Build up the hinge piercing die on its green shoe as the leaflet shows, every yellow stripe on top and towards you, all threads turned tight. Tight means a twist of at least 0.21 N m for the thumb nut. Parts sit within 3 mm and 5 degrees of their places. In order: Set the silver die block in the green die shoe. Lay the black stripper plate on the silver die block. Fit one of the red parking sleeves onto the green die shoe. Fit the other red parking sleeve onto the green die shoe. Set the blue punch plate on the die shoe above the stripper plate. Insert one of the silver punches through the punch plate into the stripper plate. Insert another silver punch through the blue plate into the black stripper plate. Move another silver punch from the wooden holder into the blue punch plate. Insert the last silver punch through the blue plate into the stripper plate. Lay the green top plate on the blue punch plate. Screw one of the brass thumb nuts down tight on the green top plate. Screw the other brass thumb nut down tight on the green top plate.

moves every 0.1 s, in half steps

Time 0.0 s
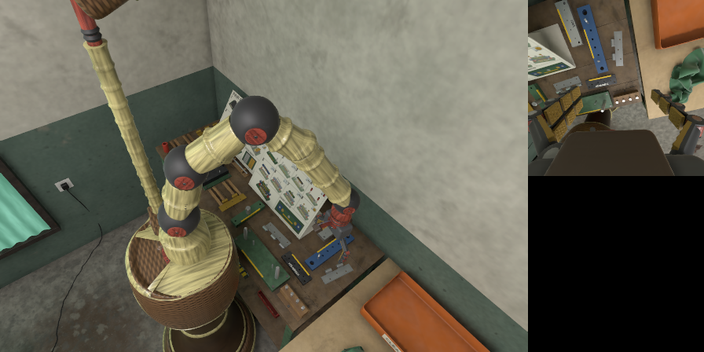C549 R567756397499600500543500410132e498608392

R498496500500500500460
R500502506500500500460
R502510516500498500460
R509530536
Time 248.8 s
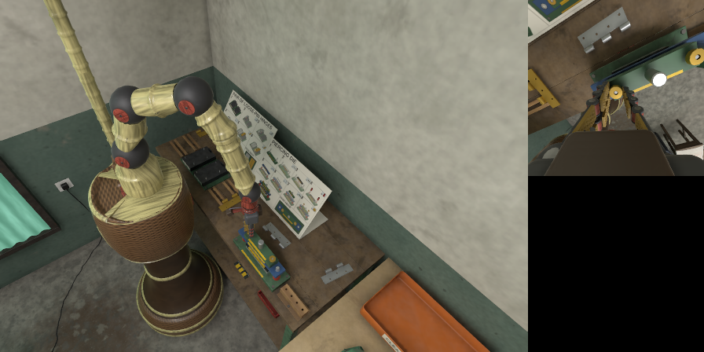C549 R493795433499600501517501401026e454628442

R496498502500606500500
R496498502500610500500
R496498502500610502500
R496498502500610502500
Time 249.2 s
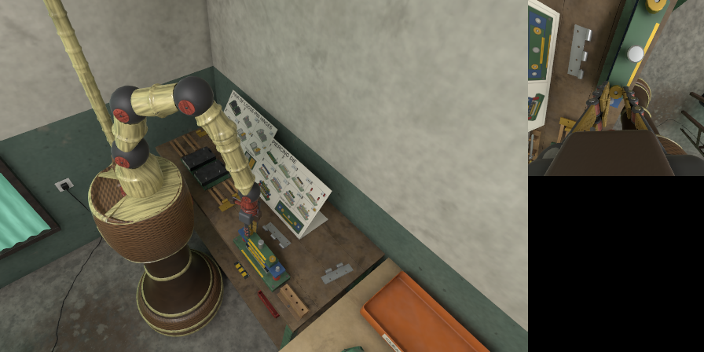C549 R493795433499600501453501412026e454628442

R496498502500610502500
R496498502500610500500
R496498502500608502500
R496498502500608502500
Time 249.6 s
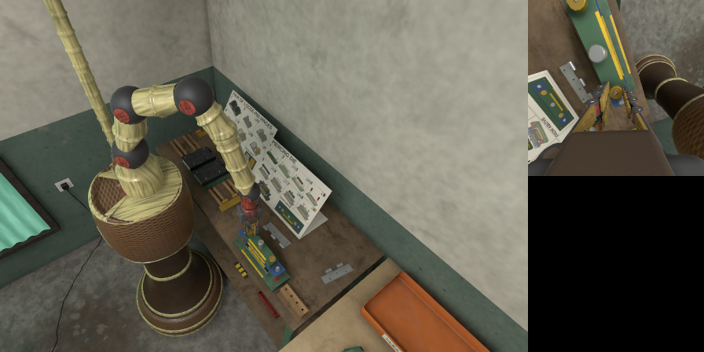C549 R493795434499600501403500476026e454628441

R496498500500608502500
R496496500500606502500
R496496500500588502500
R496496500500570502500
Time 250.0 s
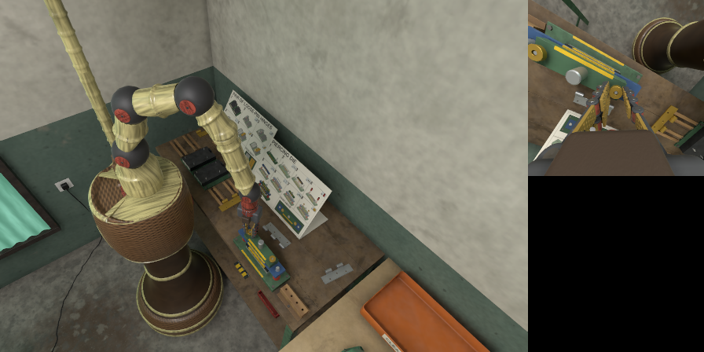C549 R493795434499600501409499541026e454628441

R496496500500566502500
R494496500500572502500
R494496502500572502500
R494496502500566502500
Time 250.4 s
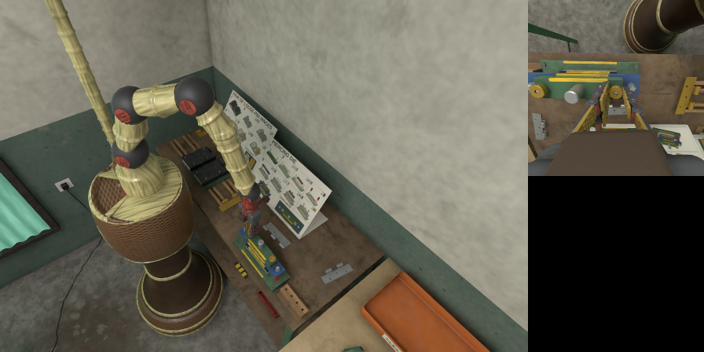C549 R493795434500600501438499579026e454628441

R494496502500554502500
R494496502500540502500
R494496502500524502500
hold
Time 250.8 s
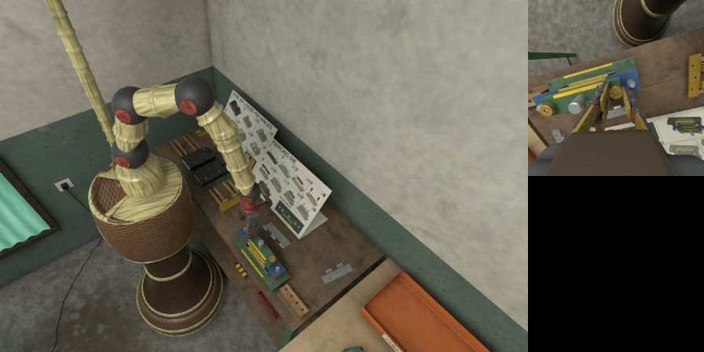C549 R493795434499600501458499591026e455628441

hold
hold
R496496500500500500500
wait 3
R498496500
hold
hold
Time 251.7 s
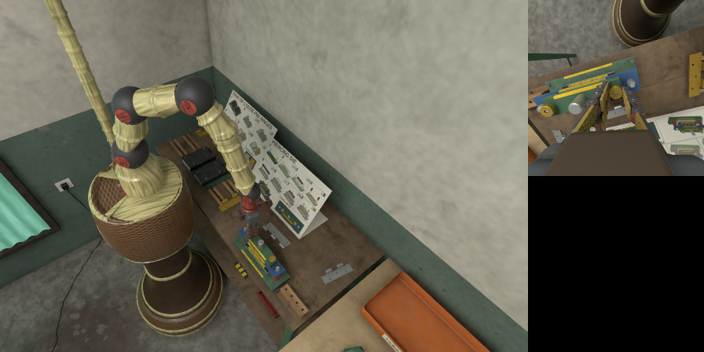C549 R493795434499600501459499591025e455628441

hold
R498496500500500500510
hold
hold
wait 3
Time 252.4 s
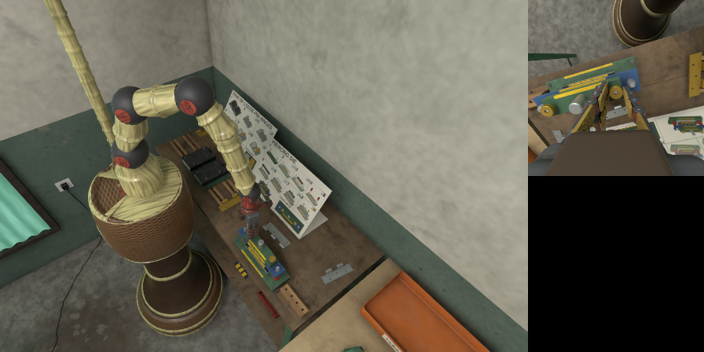C549 R493795433499600501459499591033e455628441

hold
R496498502
hold
hold
hold
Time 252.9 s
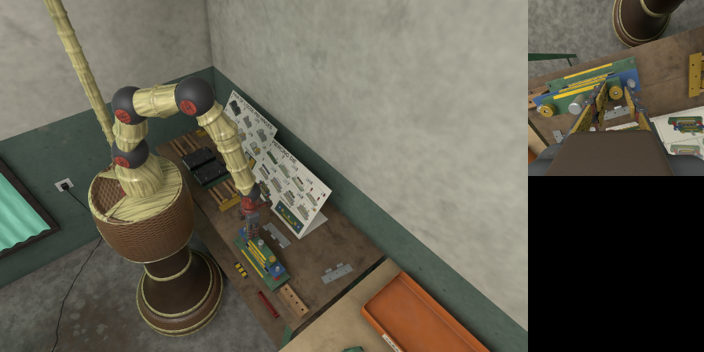C549 R493795433499600501459499591036e455628441

R496486500
R496472502500500500540
R496448502500500500540
R496430502500500500540
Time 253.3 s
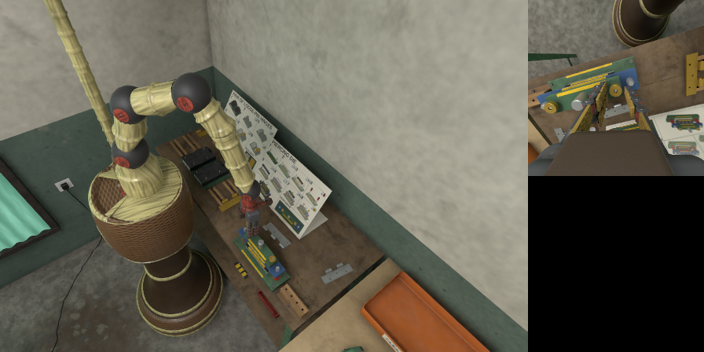C549 R493790434499600501459499591036e452625442

R496412500500500500540
R498402500500500500540
R498406500500500500540
R498416500500500500540
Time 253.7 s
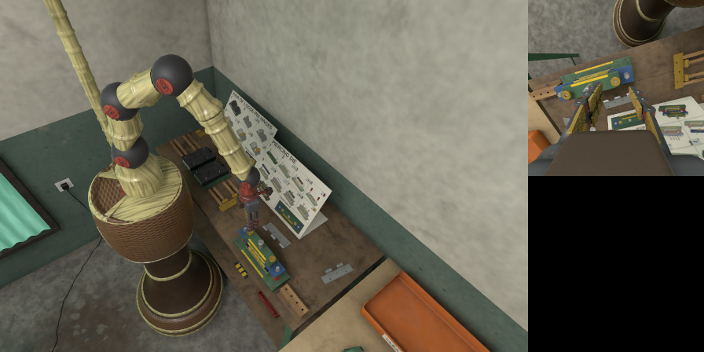C549 R493772434500600501459499591059e440613445

R496440500500500502540
R500460500500500502540
R498482500500500502534
hold
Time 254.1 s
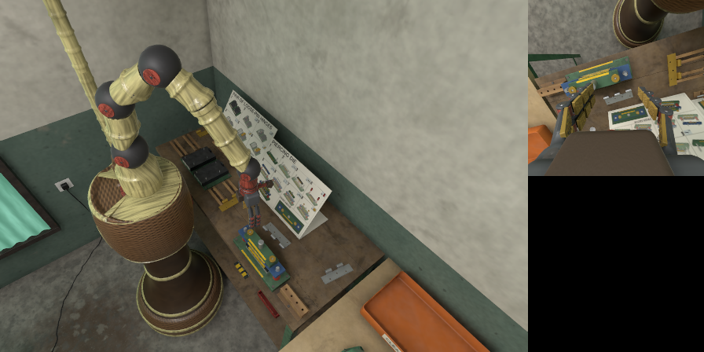C549 R493764434499600501459499591090e434609446

hold
hold
hold
hold
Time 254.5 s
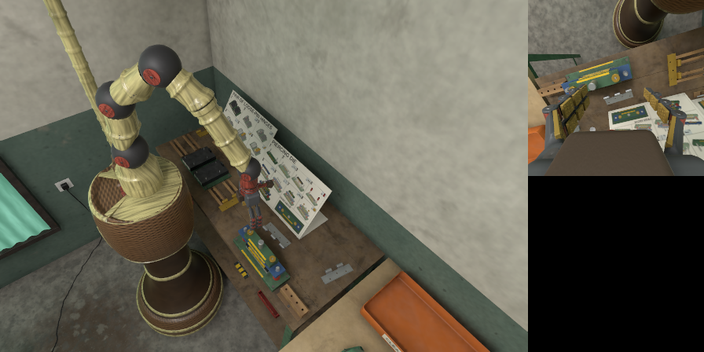C549 R493764433499600501459499591110e434609446

hold
hold
hold
hold
